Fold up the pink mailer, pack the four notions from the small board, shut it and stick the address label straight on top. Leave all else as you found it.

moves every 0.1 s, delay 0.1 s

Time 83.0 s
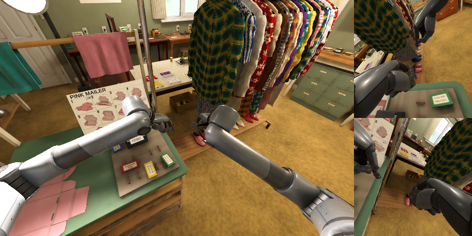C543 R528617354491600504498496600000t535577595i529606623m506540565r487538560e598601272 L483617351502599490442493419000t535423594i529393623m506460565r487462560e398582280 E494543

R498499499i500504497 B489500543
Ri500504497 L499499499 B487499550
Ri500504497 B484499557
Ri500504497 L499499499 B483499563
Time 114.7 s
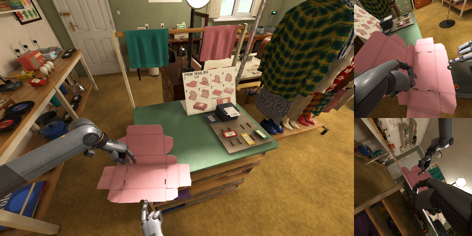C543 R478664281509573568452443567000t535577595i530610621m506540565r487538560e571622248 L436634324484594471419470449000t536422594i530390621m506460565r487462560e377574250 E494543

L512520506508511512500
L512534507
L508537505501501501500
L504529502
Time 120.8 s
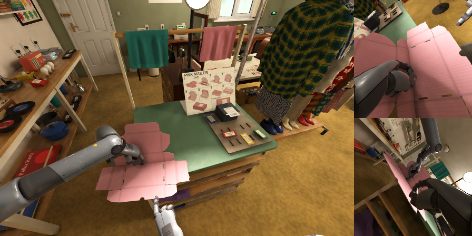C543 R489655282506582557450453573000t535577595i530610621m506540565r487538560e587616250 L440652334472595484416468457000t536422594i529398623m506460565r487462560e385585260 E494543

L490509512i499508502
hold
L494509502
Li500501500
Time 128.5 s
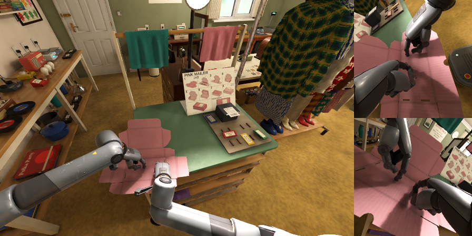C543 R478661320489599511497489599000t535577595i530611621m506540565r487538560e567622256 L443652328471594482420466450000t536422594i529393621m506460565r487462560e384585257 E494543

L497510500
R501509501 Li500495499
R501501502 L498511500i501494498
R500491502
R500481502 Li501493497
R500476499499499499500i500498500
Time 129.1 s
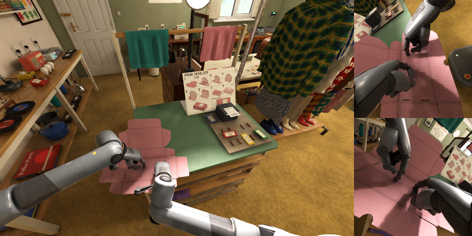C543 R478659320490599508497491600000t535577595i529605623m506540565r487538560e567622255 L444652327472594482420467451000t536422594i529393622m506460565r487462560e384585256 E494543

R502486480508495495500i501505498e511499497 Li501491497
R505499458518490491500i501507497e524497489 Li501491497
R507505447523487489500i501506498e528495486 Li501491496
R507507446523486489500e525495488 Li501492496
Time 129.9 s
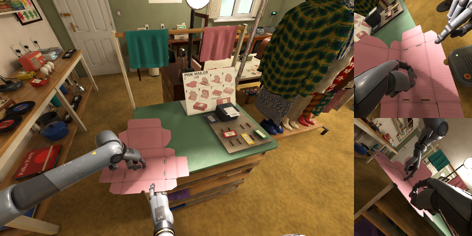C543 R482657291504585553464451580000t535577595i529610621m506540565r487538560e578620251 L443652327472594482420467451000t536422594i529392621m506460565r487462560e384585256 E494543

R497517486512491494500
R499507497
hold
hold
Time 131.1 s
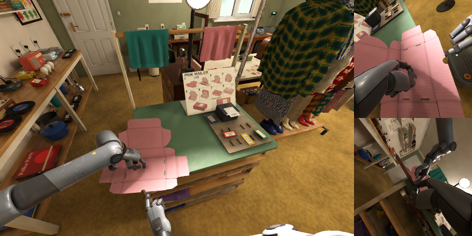C543 R478668293503572570450441563000t535577595i529606622m506540565r487538560e574620256 L443652327472594482420467451000t536422594i529390620m506460565r487462560e384585256 E494543

R499477515496499499500i501506498 Li501492497
R499480519496499500500i501510497
R498485522496499500500i501512496 Li501493496
R499490525496499500500i501513496 Li501494497
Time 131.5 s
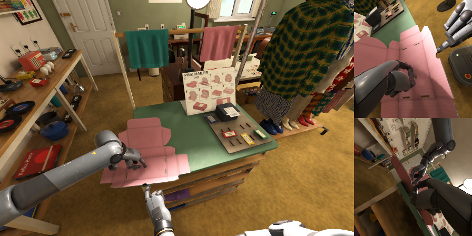C543 R478659298503576565448446566000t535577595i529602623m506540565r487538560e578619258 L443652328472594483420467450000t536422594i530385619m506460565r487462560e384585256 E494543

R499495527496499500500i501512495e502495514
R498500527496499499500i501510496e501495515 Li500497499
R499506525496499499500i501508496 L501510498i500501501
R500509522496499499500i501508496 L501511498i500502501
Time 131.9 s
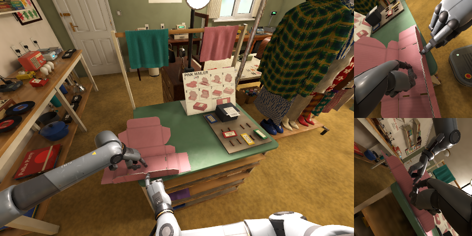C543 R478656308502580560446450568000t535577595i529609621m506540565r487538560e579617263 L443653328471594482420467450000t536422594i531381617m506460565r487462560e384585256 E494543

R500508515i501507497 L500511498i500503501
R501504506
R506498494 Li500503501
R511493480i500503499 L499512497t500501501i500504502
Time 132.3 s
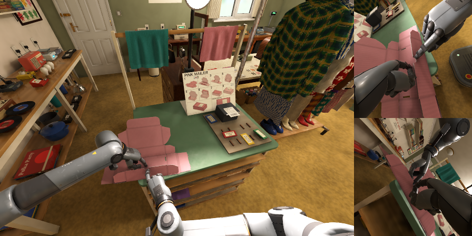C543 R477658313502581558444452568000t535577595i530615618m506540565r487538560e579616266 L443653328472594483420467450000t535422594i530382618m506460565r487462560e384586256 E494543

R515497470499501500500 Li500504502
R517504466i500501500e514499485 Li499505502
R523503465i500497501e519495485 Li499507503
R526498467i499493503e523492484 Li499508503
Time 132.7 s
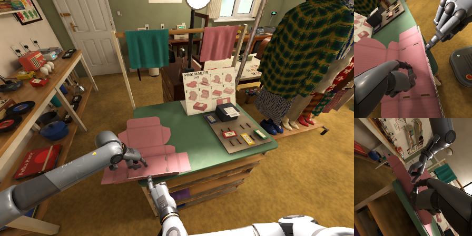C543 R483656301502582558445453569000t535577595i530619617m506540565r487538560e585615260 L443653328473595483420468450000t535423594i530383618m506460565r487462560e384586256 E494543

R517497480i499493503 L497512496i499508503
R506500493i499494502 Li499509503
Ri500497501 Li499510503
Li499510503
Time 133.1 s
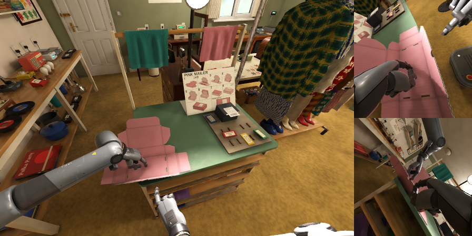C543 R490655291502582558445453569000t535577595i530611620m506540565r487538560e591613255 L443653328473595483420468449000t535423594i530384618m506460565r487462560e383586256 E494543

Li499513504
Li498514505
Li498516505
R498500501 L495513495i498516506
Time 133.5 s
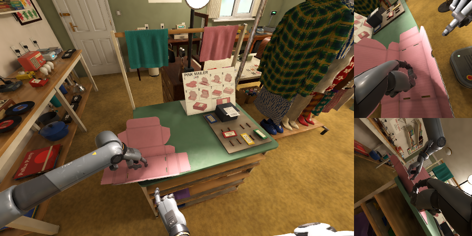C543 R490655291502582557445453569000t535577595i530610620m506540565r487538560e591613255 L444653328473595483420468450000t535423594i530386618m506460565r487462560e384586256 E494543

L495513495i498516506
Li498517506
R499501501 Li498515505
Li499514505
R504501502496503504500
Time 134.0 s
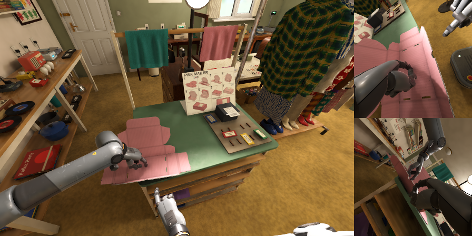C543 R490655291502582557445453569000t535577595i530610620m506540565r487538560e591613255 L444653328473595484420469449000t535423594i530387619m506460565r487462560e384586256 E494543

R514500503490508513500 Li498515505
R521500505486511519500 Li498516505
R523501505484512521500 Li498517506
R522501506484513521500 Li498518506
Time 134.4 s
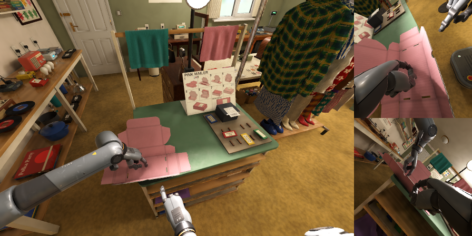C543 R495655291493588547460455580000t535577595i530610620m506540565r487538560e597610252 L444653328473595484420469449000t535423594i530387619m506460565r487462560e384586256 E494543

R521502506484513520500e524480493 Li498518506
R515509512488510515500e516485500
R506519523494505508500 Li498519505
R500514531496501501500
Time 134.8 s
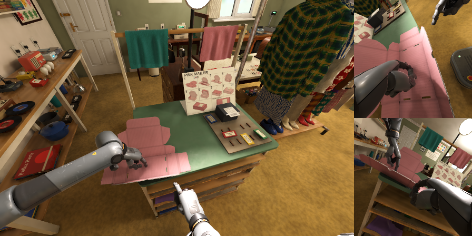C543 R503657293474592529487467593000t535577595i530610620m506540565r487538560e606602249 L444653328473595484420469449000t535423594i530388620m506460565r487462560e383586256 E494543

R499496533494499498500 Li498519505
R494482530491499496500e498496525
R487479526489498494500 Li498519505
R478480520487498494500
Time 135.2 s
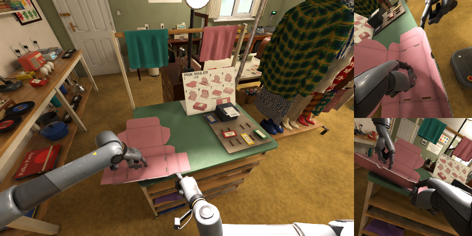C543 R503657306474594521488476596000t535577595i529609621m506540565r487538560e605601257 L444653328474595484420469449000t535423594i530389620m506460565r487462560e383586256 E494543

R472483513486498494500
R469488504486498494500i500503499e469511531
R470493495487497495500e469510525 Li498520505
R476498491490498496500e475508515
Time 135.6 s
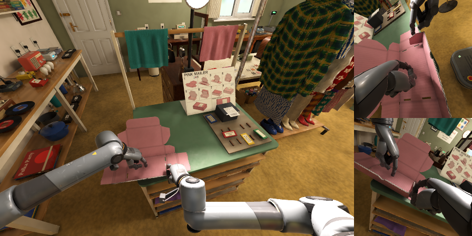C543 R493650311482598501484496599000t535577595i529609621m506540565r487538560e595605270 L444652328474595484420469449000t535423594i530389620m506460565r487462560e383586256 E494543

R486501493e486506506
R501502500502500500500
R517502509508501503500
R529505510512502505500 Li498521505
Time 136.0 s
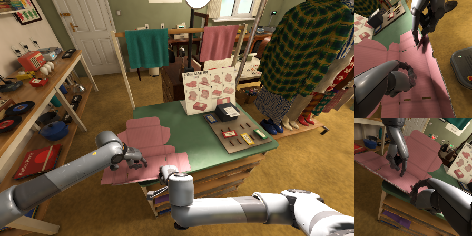C543 R487650308485599494482504598000t535577595i530611620m506540565r487538560e589607274 L445652328474595484419469449000t535423594i530389620m506460565r487462560e384586256 E494543

R534512501515502506500i500499501
R527514495513502505500
R513509495 Li498521504
Ri500499500
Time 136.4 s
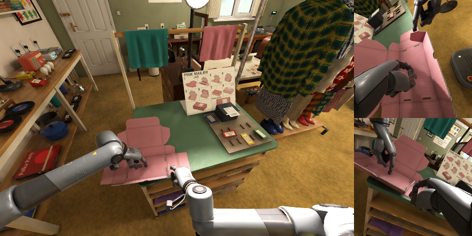C543 R499653310478597513485484598000t535577595i530611621m506540565r487538560e602602262 L444652328474595484420469449000t535423594i530390621m506460565r487462560e383586256 E494543

R498501501500500500500
Li499513503
Li499511503
R504501510496495502500e510485510 Li499510503
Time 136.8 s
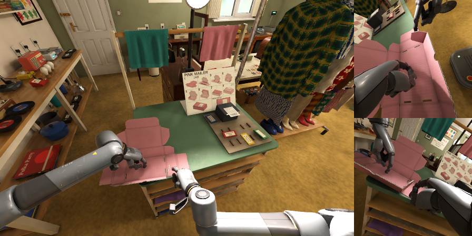C543 R501654309477596514486482597000t535577595i530610621m506540565r487538560e603602261 L445652328473595484419469450000t535423594i529397622m506460565r487462560e384586256 E494543

R512501525489486506500e524462521 Li499509502
R518501537484480508500e528446529 Li499509502
R520500540482478510500e520441535 Li499508502
R518498538484480510500e509443538 Li499507502
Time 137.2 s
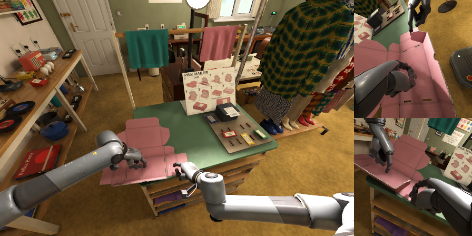C543 R505654317469595496470494595000t535577595i530610621m506540565r487538560e611589269 L444652328473595484419469450000t535423594i529396622m506460565r487462560e384586256 E494543

R514498535488485508500e499449539 Li499506502
R510499532490488506500e489454541 Li500505502
R506501536493493504500e482465538 L493513496i500504502
R500502541 Li500504502
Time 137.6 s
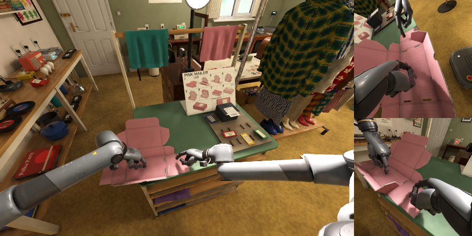C543 R511654330462588470447506585000t535577595i530610621m506540565r487538560e611567286 L444652328473595484419468450000t535423594i529395622m506460565r487462560e383586256 E494543

R493504541
R488504539
R479508526 Li500502500
R469513507 L494513497
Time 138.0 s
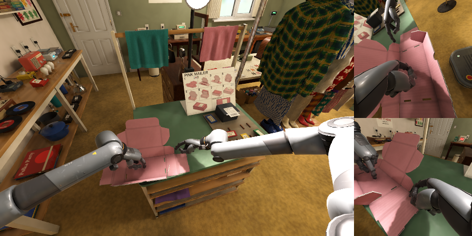C543 R510655347461586467446507584000t535577595i530610621m506540565r487538560e599558300 L444652328473595483419468450000t535423594i529395623m506460565r487462560e383586256 E494543

R478508490501500499500 Li500503501
R498494482502499500500 L495512497i500501501
R505487477504497501500
R498486474506495501500 Li500501500
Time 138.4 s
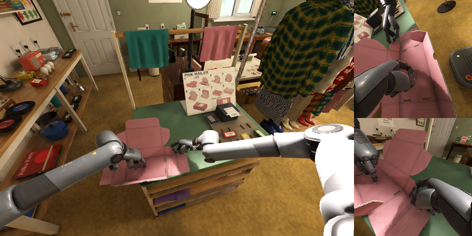C543 R502656344462587468445506583000t535577595i530610620m506540565r487538560e599567299 L444652328473595483419468450000t535423594i529393622m506460565r487462560e384586256 E494543

R486490477507494501500 L496512497
R475494484507494502500 Li500500499
R470500492507494502500 Li500499500
R471505502506495501500 Li500500501
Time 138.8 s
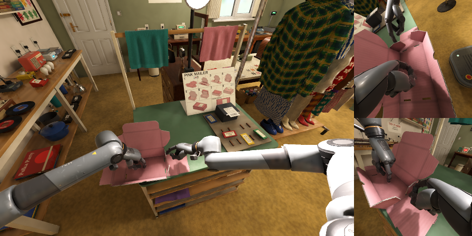C543 R497652335463589474438497579000t535577595i530610621m506540565r487538560e603573292 L444652328472595483420467450000t535423594i529393621m506460565r487462560e383586256 E494543

R478507506504497501500 Li500501501
R487505506 Li500498500
R505501501498501500500 Li500498499
R522495497496503499500 Li500497499
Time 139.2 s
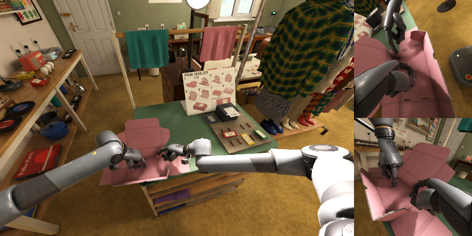C543 R488653336463590478435491575000t535577595i529609621m506540565r487538560e598580293 L444652328472595483420468450000t535423594i529393622m506460565r487462560e384586256 E494543

R531497501494505499500
R532502510492506499500 Li500497499
R522504512493504499500
R509503507 L497512498i500497499
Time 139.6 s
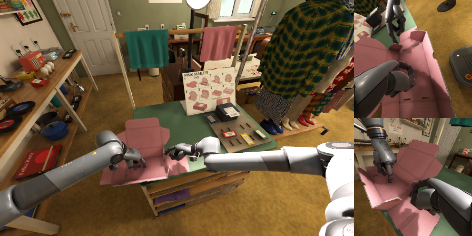C543 R500652336462589473440498580000t535577595i529610621m506540565r487538560e604572292 L443652328472595483420467450000t535423594i529392621m506460565r487462560e383586256 E494543

Li500496499
hold
Li500496499
Li500496498
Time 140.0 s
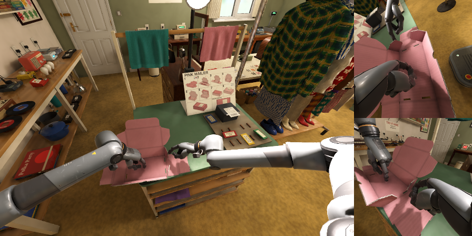C543 R502653337462588472441501581000t535577595i530610621m506540565r487538560e605569293 L443652328472595483420467450000t535423594i529391621m506460565r487462560e384585256 E494543

R500501503
R500502503
L498511498i501495498
hold
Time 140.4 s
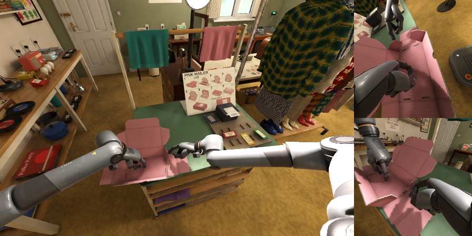C543 R502653337462588472441501581000t535577595i530610621m506540565r487538560e604569293 L443652328472595483420467450000t535423594i529391621m506460565r487462560e384585256 E494543

hold
R506504496504508499500e511521478
R512507492508515498500e519541455
R517509489510520498500
R519509488512523498500
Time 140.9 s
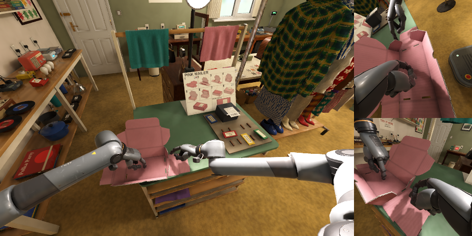C543 R505654335461590480449497586000t535577595i530610621m506540565r487538560e609577284 L444652327472595483420467450000t535423594i529390620m506460565r487462560e384585256 E494543

R519512488512523497500
R515516492509516498500
R509519496504508499500
R504516500
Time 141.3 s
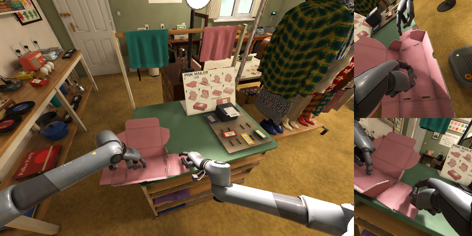C543 R512658331463593506476484596000t535577595i530610621m506540565r487538560e610596260 L443652328472594483420467450000t535423594i530390620m506460565r487462560e384585256 E494543

R501509501
R500504501
hold
R500502502500500500500
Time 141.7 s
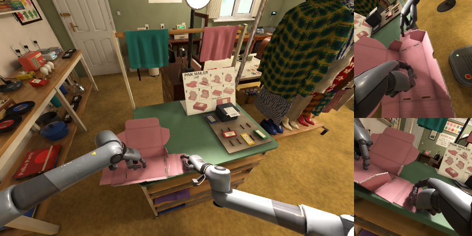C543 R513662330463593508478483596000t535577595i530610620m506540565r487538560e608598256 L443652328472594483420467450000t535423594i529390620m506460565r487462560e384585256 E494543

hold
hold
Li500495499
R500505501
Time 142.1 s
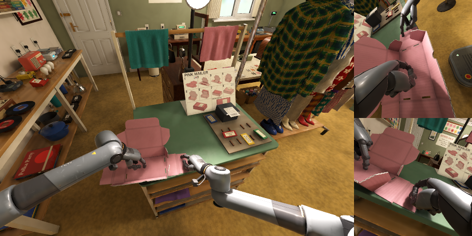C543 R513662331463593508478483596000t535577595i530610620m506540565r487538560e608598256 L443652328472594483420467450000t535423594i529390620m506460565r487462560e384585256 E494543

R500507502
R500508502 Li501494498
R500508502i500498501
R500508502i500497501
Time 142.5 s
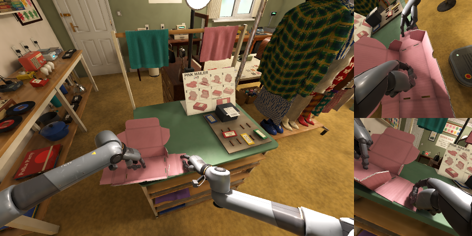C543 R513664331462592509478481596000t535577595i530612620m506540565r487538560e608599255 L443652328472594483420467450000t535423594i530390622m506460565r487462560e384585256 E494543

Ri500496502
Ri499495502
hold
Ri499494502 Li501494497
Li501494496
